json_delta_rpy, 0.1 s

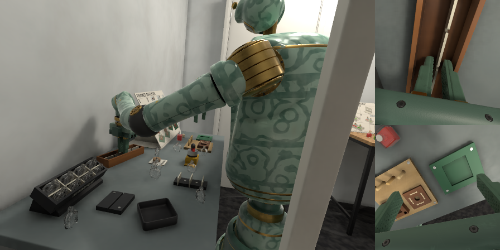R 428 -376 130, 0 0 -100, 0 -100 0, 110. L 575 95 30, 0 0 -100, -100 2 0, 14. Base. Camera -6 732 343, 41 -89 -21, -90 -43 8

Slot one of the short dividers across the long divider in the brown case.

{"right": {"position": {"x": -2.6, "y": 6.6, "z": 4.1}, "rotation": {"roll": 0.0, "pitch": 0.1, "yaw": 0.5}}, "left": {"position": {"x": 0.6, "y": 0.1, "z": 8.3}}}
